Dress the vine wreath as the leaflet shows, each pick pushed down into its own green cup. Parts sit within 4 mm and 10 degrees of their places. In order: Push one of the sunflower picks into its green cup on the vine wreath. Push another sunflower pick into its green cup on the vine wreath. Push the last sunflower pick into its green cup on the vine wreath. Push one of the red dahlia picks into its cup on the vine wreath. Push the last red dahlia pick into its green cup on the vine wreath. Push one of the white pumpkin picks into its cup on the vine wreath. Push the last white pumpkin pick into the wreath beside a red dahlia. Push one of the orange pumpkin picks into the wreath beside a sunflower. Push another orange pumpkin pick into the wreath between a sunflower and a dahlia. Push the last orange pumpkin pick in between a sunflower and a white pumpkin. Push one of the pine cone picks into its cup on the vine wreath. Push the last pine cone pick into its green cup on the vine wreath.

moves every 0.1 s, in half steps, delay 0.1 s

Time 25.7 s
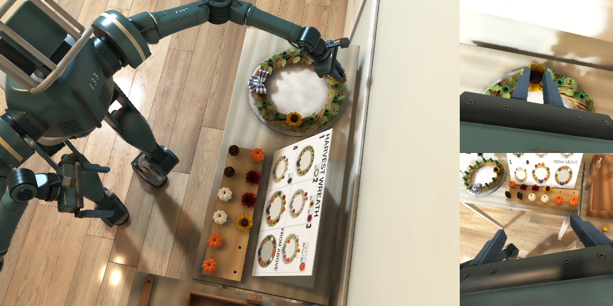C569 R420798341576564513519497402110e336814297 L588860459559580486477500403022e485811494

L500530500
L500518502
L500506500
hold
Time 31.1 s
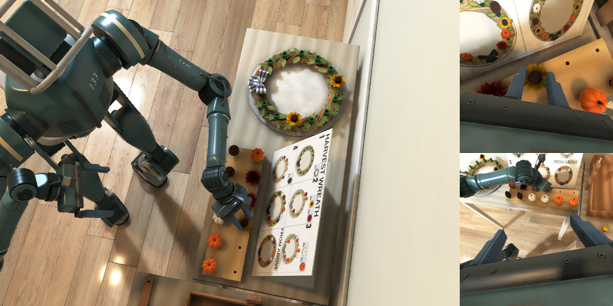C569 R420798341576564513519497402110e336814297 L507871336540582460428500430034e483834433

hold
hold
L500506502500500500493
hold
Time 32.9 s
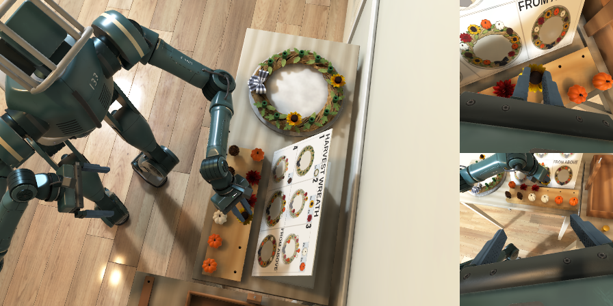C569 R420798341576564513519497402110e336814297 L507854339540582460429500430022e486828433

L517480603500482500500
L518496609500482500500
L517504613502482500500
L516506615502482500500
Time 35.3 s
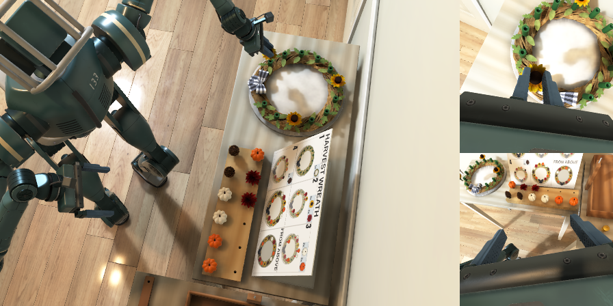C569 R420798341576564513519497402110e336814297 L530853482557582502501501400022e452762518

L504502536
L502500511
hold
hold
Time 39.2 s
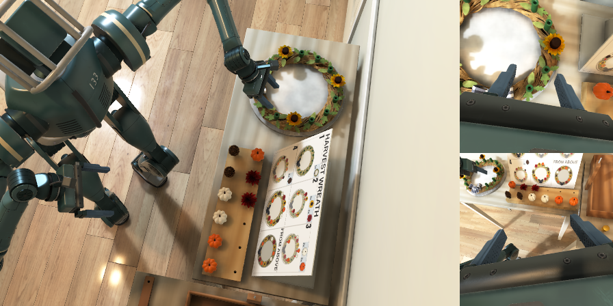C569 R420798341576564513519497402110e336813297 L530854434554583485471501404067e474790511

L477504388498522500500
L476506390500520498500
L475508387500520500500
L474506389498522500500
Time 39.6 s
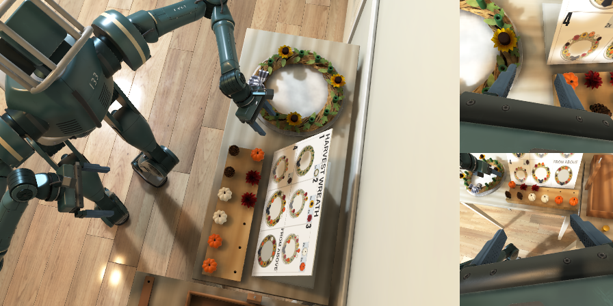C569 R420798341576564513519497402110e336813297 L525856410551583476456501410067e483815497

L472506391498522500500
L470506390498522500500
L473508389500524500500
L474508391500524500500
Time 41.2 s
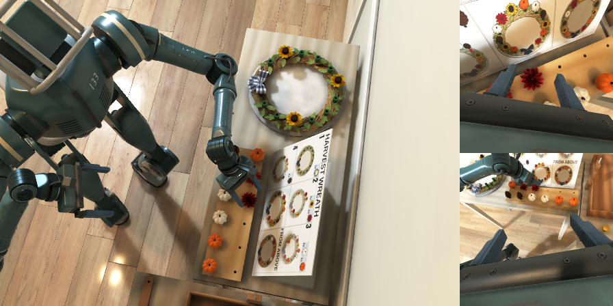C569 R420798341576564513519497402110e336814297 L511861354540583460428500430067e488832450

Le521454507
Le519454505
L500502502
hold
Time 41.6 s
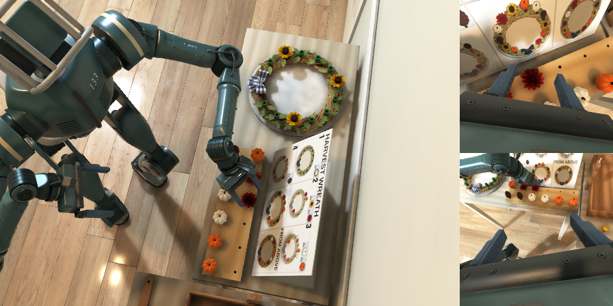C569 R420798341576564513519497402110e336814297 L511860354540582460428501430067e493822452

hold
hold
L502520499500500500496
L502540499
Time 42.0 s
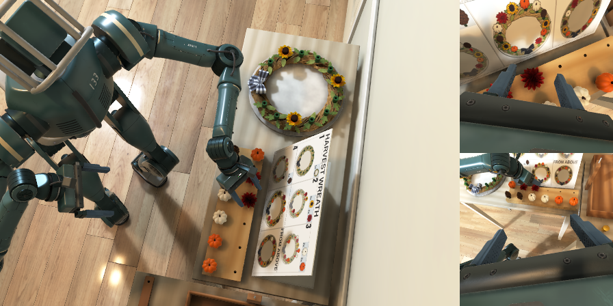C569 R420798341576564513519497402110e336814297 L511861354540582459428500430066e493822452

L500550500
L500548500
L500540500e496508499
L500528500
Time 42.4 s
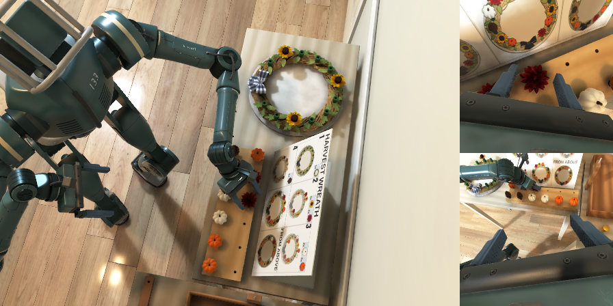C569 R420798341576564513519497402110e336814297 L511872354540583460428500430063e491826452

L500512500
hold
hold
L500500500500500500493
hold
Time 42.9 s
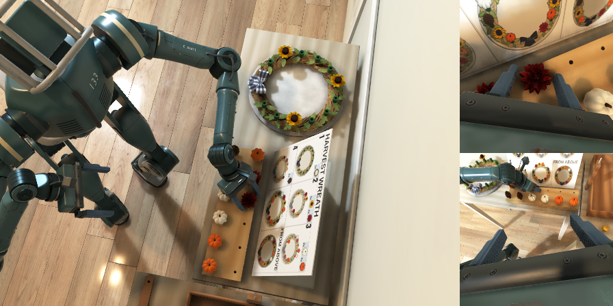C569 R420798341576564513519497402110e336814297 L511874354540582460428500430063e491826452

hold
L500500500500500500493
hold
L500500500500500500493
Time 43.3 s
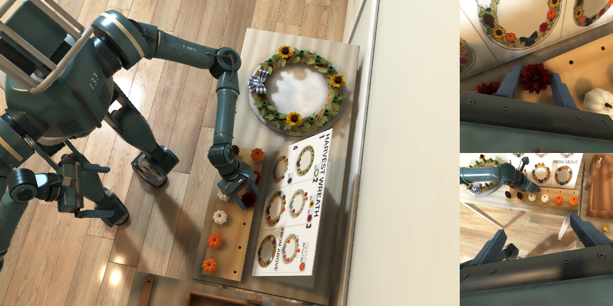C569 R420798341576564513519497402110e336814297 L511874354540582460428500430051e491826452

hold
L500500500500500500493
L500500500500500500504
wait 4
L500476500
L500450500
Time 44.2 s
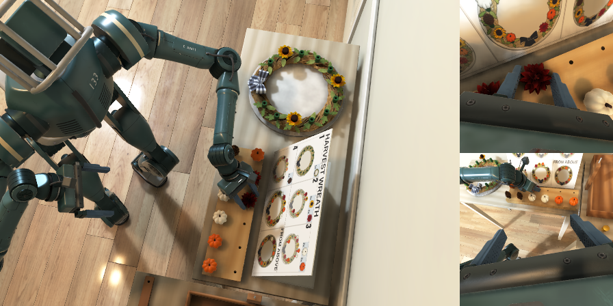C569 R420798341576564513519497402110e336814297 L511874354540582460428500430050e491826452

L501422506
L500412518502498500500
L501424549500492500500
L502450581500486500500
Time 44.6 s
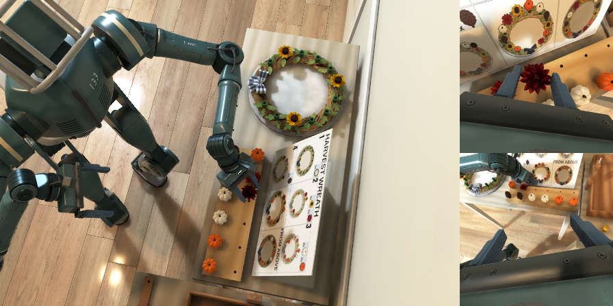C569 R420798341576564513519497402110e336814297 L511857357540582460429501430050e493821453

L503478601500484500500
L502498607502484500500
L501506609502482500500
L501506609500482500500
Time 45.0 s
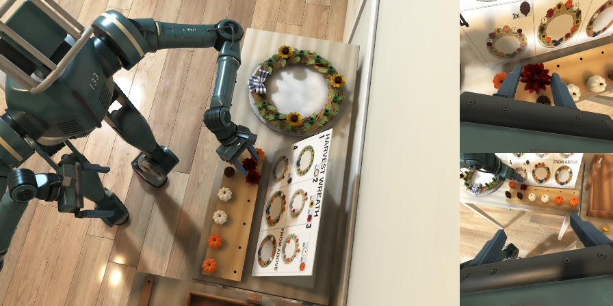C569 R420798341576564513519497402110e336814297 L512852379545582465438501422050e493816470

L501506609500482500500
L501506609500480502500
L501506609500480500500
L501506609502480500500
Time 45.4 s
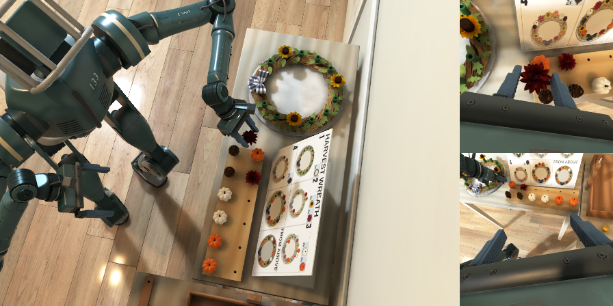C569 R420798341576564513519497402110e336814297 L512853403550582472450500413050e487810491

L501506609502478500500
L502506607500476500500
L502506607500482500500
L501506603500488500500e429426559
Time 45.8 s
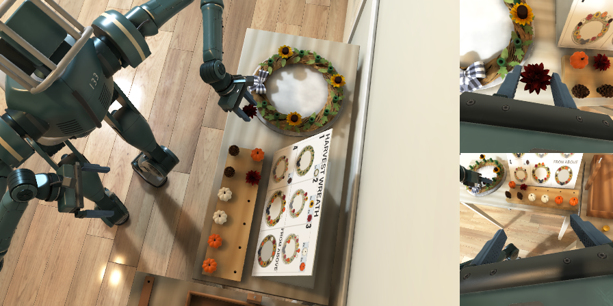C569 R420798341576564513519497402110e336814297 L513855427554582480465501406050e476796509

L499506584
L500506560501496502500
L501504533501498502500
hold
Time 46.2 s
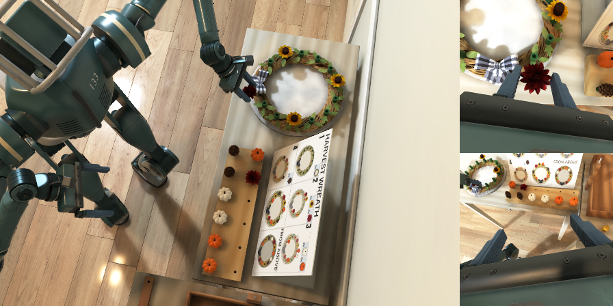C569 R420798341576564513519497402110e336814297 L513856443554582483469501405050e463783519

hold
hold
L522502493
L544504486
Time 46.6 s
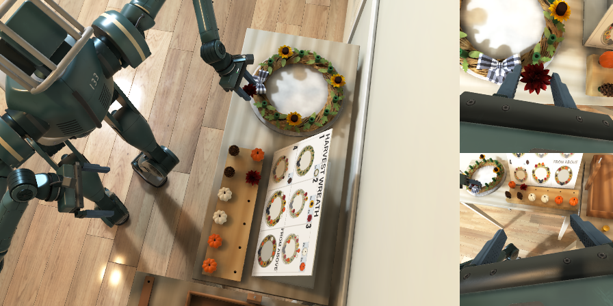C569 R420798341576564513519497402110e336814297 L513856443554582483469501405050e462782520

L560508481
L560510481
L538518488
L514526495
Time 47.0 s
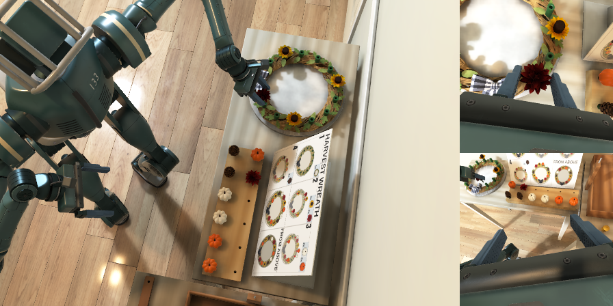C569 R420798341576564513519497402110e336814297 L525858439554583483469501405050e469788516

L500528498
L500528502
L500528502
L500530500498500500500
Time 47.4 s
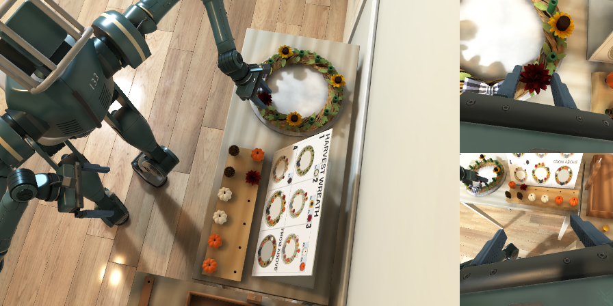C569 R420798341576564513519497402110e336814297 L526864439554582483469501405050e471790514

L500518498
L500506500
hold
hold
L498502500500500500512
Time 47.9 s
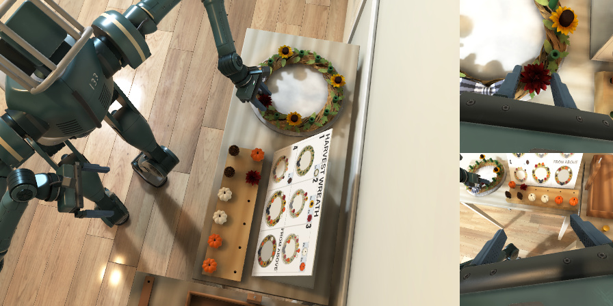C569 R420798341576564513519497402110e336814297 L526867439555582482469500405050e472791514

hold
hold
hold
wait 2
L495478503
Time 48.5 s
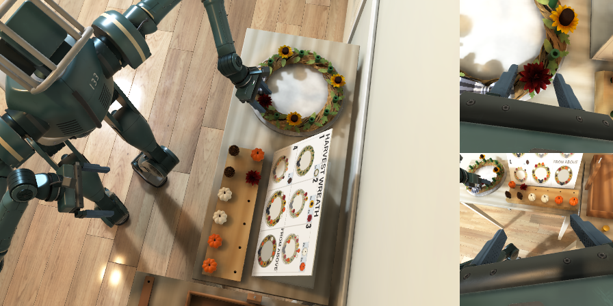C569 R420798341576564513519497402110e336814297 L526867439555582482469500405062e472791514

L489456502500500500504
L485440486500504500500
L483440465500510500500
L488462438500520500500
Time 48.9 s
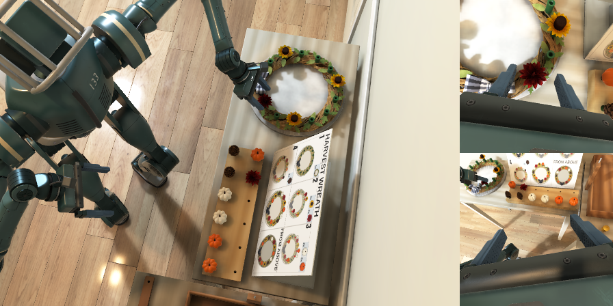C569 R420798341576564513519497402110e336814297 L523859438554582482468500405066e469788515

L491488414500530500500
L496502401500532498500
L495506396499534498500
L492506402498534500500
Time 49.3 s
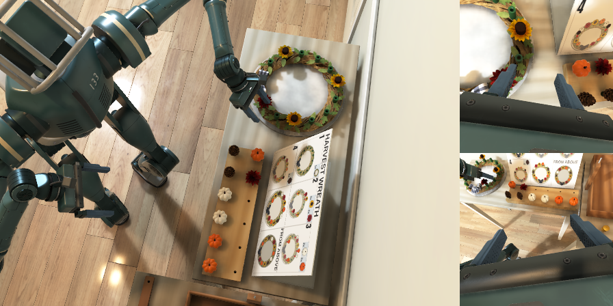C569 R420798341576564513519497402110e336814297 L521855421550582472450501413066e476796509

L490506409498532500500
L489508415499532498500e530534451
L489508424499534498500e525524454
L488506429499534498500
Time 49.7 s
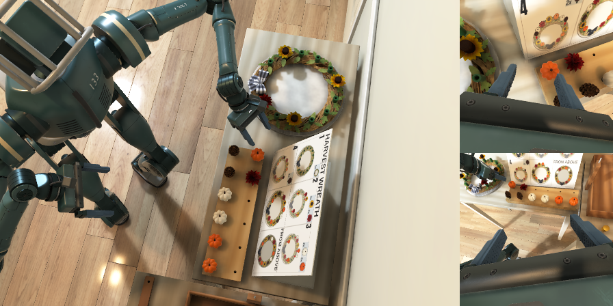C569 R420798341576564513519497402110e336814297 L519856401542581459430500428066e484806498

L487508433498532500500
L487512425500526500500
L488512417500518500500
L489512425498510500500
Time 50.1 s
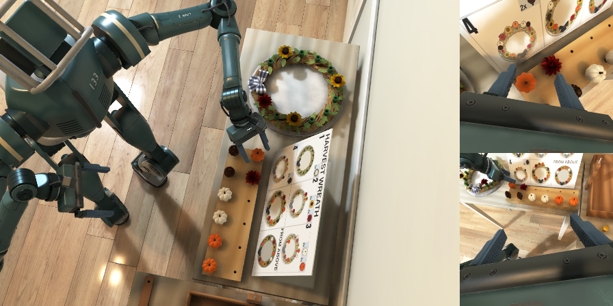C569 R420798341576564513519497402110e336814297 L516858385532581450415500447066e489812487

L492510445498504500500
L494504472500502500500
L498500491
L500500500
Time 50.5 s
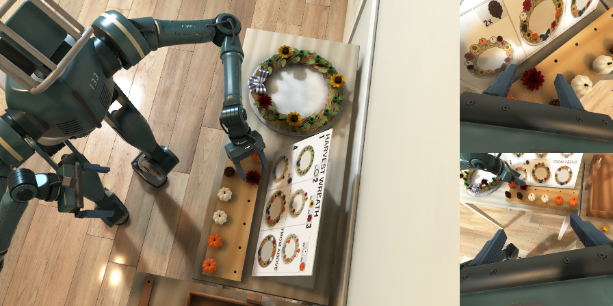C569 R420798341576564513519497402110e336814297 L514860373529581448413500451066e491817476

hold
L502504500500500500496
L502520500
L500540500
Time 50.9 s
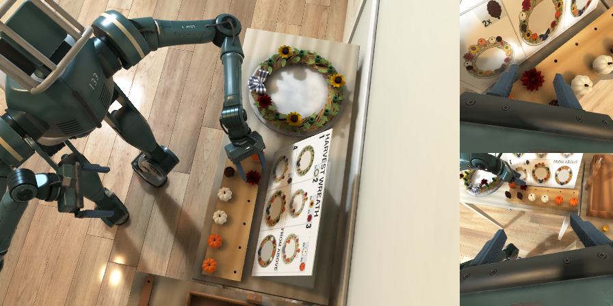C569 R420798341576564513519497402110e336814297 L514861373529581448413500451062e491817476

L500550502
L500550500
L500540500
L500528500
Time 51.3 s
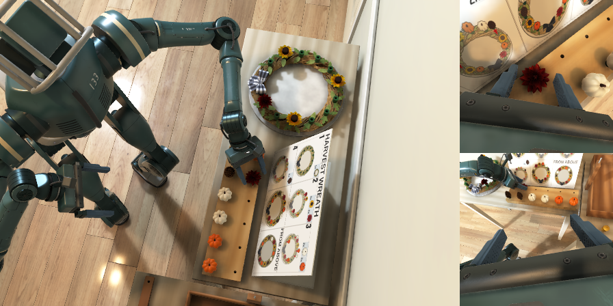C569 R420798341576564513519497402110e336814297 L514871373529581448413500451062e490821476

L500514500
hold
hold
L500500502500500498493
hold
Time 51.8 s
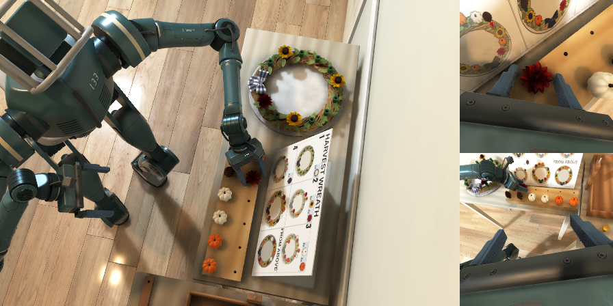C569 R420798341576564513519497402110e336814297 L514874373529581448413500451062e490822476

hold
L500500500500500502493
hold
L500500500500500500493
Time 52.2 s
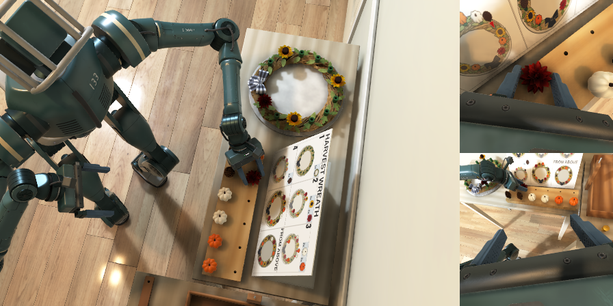C569 R420798341576564513519497402110e336814297 L514874373529581448413500451051e490822476

hold
L500500500500500500493
L500500500500500500504
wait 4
L500476500
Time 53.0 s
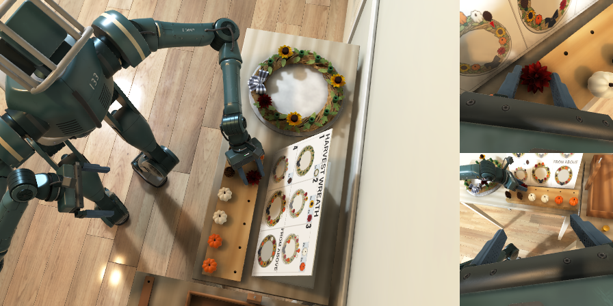C569 R420798341576564513519497402110e336814297 L514874373529581448413500451050e490822476

L500450500e507476504
L503424505e510464509
L509414514500498500500
L523426542500496500500
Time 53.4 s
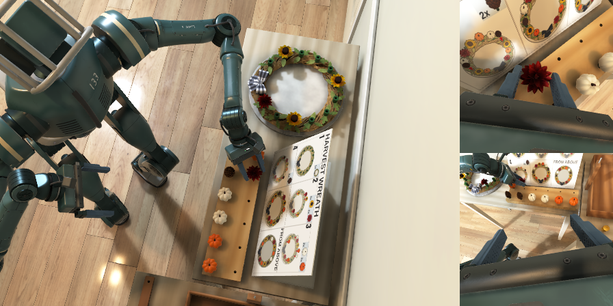C569 R420798341576564513519497402110e336814297 L515862374529580448413501451050e491818477

L535448570500492500500
L544474586500490500500
L547494591500490500500
L550504592500490500500
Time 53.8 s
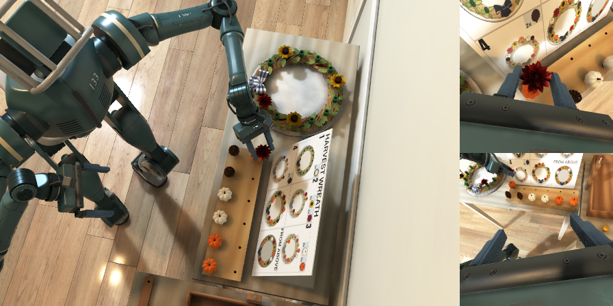C569 R420798341576564513519497402110e336814297 L523852389532580450416501446050e489810488

L552504594500490500500
L551504596500490500500
L550502596500490500500
L550502596500490500500
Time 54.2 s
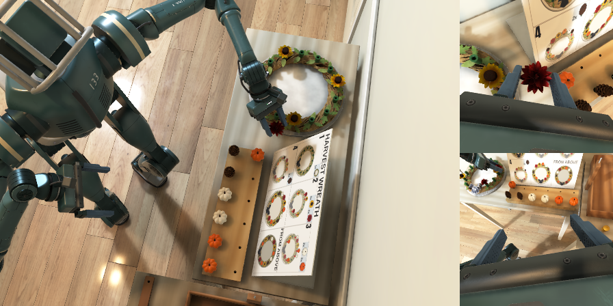C569 R420798341576564513519497402110e336814297 L534853410536580452420500440050e482802502

L550504594500490500500
L550504594500488500500
L550504596500488500500
L550502596500490500500
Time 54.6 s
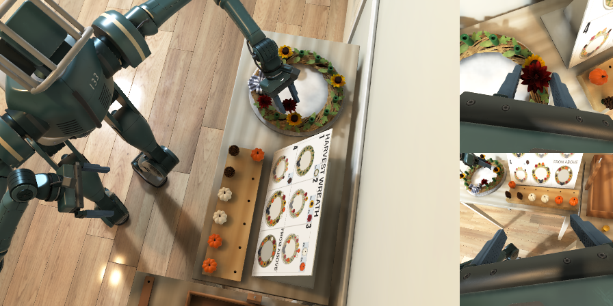C569 R420798341576564513519497402110e336814297 L545854430540580455425500434050e475795510

L550504596502490500500
L550504594502488500500
L551504596500488498500
L551504598500486498500
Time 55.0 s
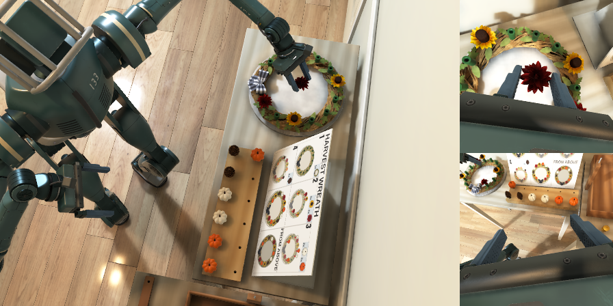C569 R420798341576564513519497402110e336814297 L556854451543580459431500428050e472791514

L548504595500486500500
L550506596500490500500
L547508591502494500500
L539506573
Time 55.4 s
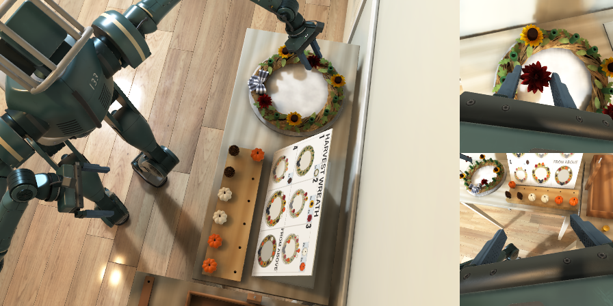C569 R420798341576564513519497402110e336814297 L567856472546580462437500422050e471791514

L529504554500498500500
L514502528
hold
L500500500
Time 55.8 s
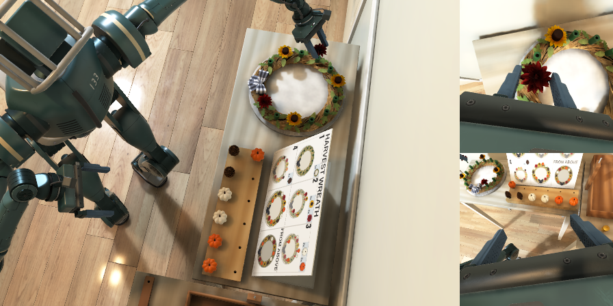C569 R420798341576564513519497402110e336814297 L572856481546580462438499422050e474793512

hold
L505500497
L518502484
L535502471500498498500
L548506462
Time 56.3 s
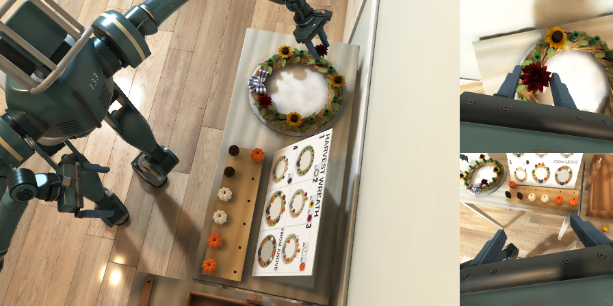C569 R419798341576564513519497402110e336814297 L574856480547580463438500422050e475795511

L550510460
L533518473
L515526489e518510477
L504528499
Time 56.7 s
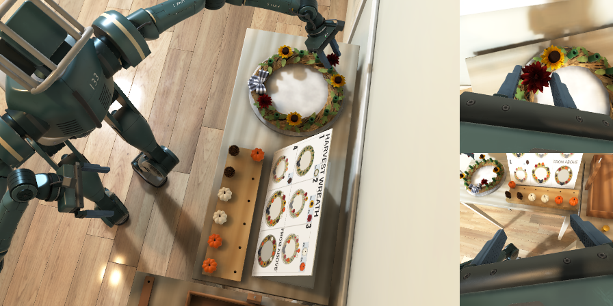C569 R420798341576564513519497402110e336814297 L582859472547580463438500421050e482803501

L500528500
L500532502
L500530500
L500518500
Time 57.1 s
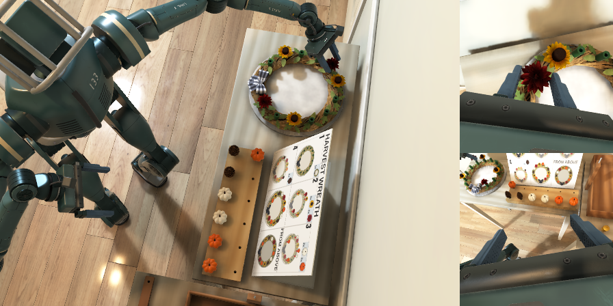C569 R420798341576564513519497402110e336814297 L583865472547580463438500421050e484805499

hold
hold
hold
L500502500500500500512
hold
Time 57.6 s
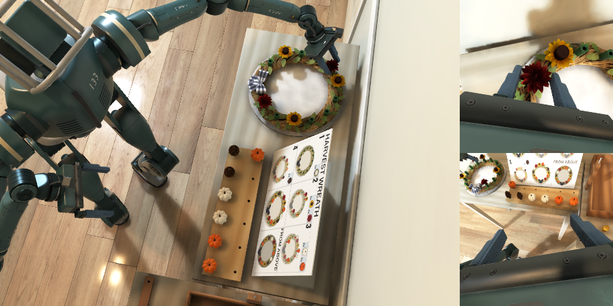C569 R420798341576564513519497402110e336814297 L583867472548580463438500421050e484805499

hold
L500500500
hold
hold
L495478503
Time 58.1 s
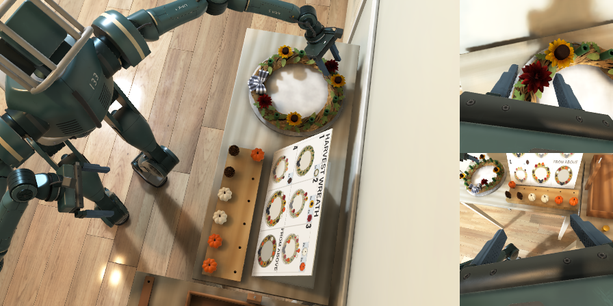C569 R420798341576564513519497402110e336814297 L583868472548580463438500421062e484805499

L487454503
L473436492500502500500
L460436468
L450460441500506500500
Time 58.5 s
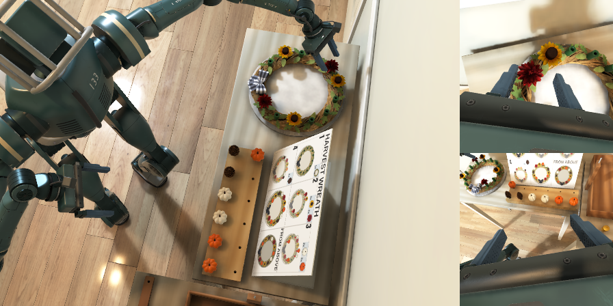C569 R420798341576564513519497402110e336814297 L579857471547580463438500422062e481801504

L443488419500508500500
L441504408500508502500
L441504408500508502500
L441502408500508500500
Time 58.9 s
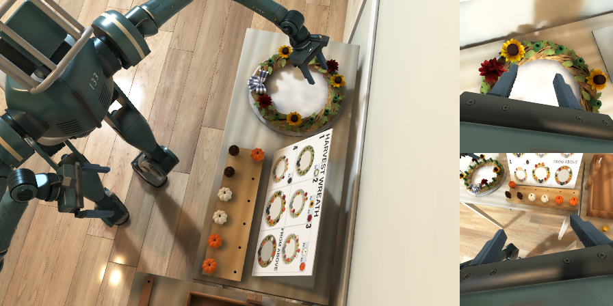C569 R420798341576564513519497402110e336814297 L567854454545580461434501425062e476796509

L443502409500508500500
L441504408498508501500
L441504408498508501500
L441504408500508502500
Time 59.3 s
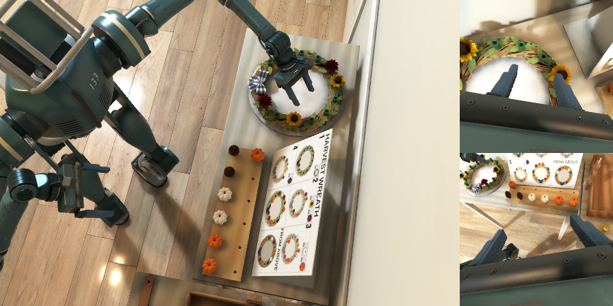C569 R420798341576564513519497402110e336814297 L554855434543580458430500429062e476796509

L441502410500508500500
L441502410500508500500
L441502410500508500500
L441504410500510502500
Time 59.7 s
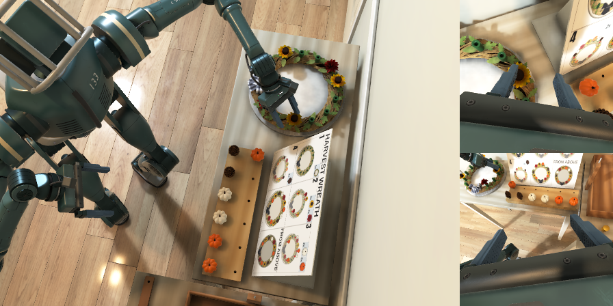C569 R420798341576564513519497402110e336814297 L541855415541580456426501433062e480800505

L440504412500510502500e529520455
L440504412500508500500e527524453
L441502410500508500500e527530447
L438506412500508500500e527532438
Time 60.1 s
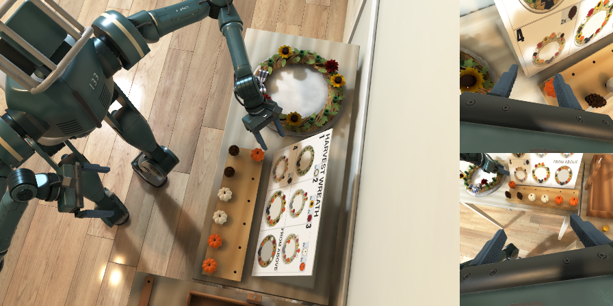C569 R420798341576564513519497402110e336814297 L528856395538580454422501438062e486806495

L438502412500508500500e526530434
L438502412500508500500e523530427
L440502412500508500500e520526424
L438504414500508500500
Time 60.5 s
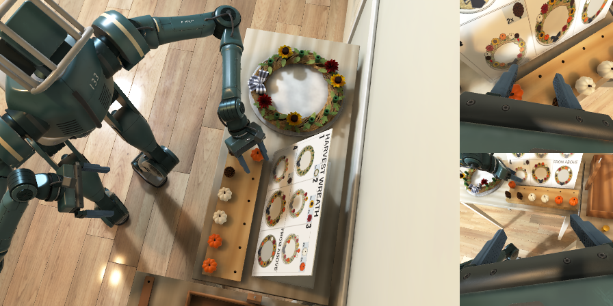C569 R420798341576564513519497402110e336814297 L515857376535580451418501442062e492812481

L438504414500508500500
L438504412500510500500
L440506414500510500500
L440508414500508502500
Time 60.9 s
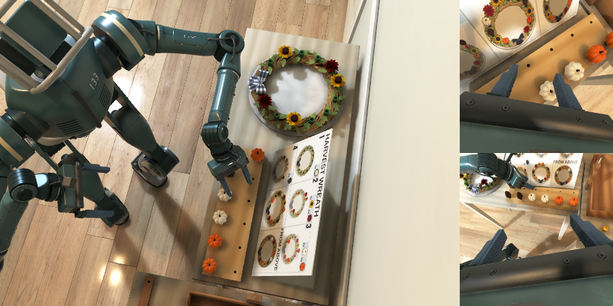C569 R420798341576564513519497402110e336814297 L501858357532580449415501448062e494818462

L443510419
L454510434500502500500
L466510451
L483506476500502500500
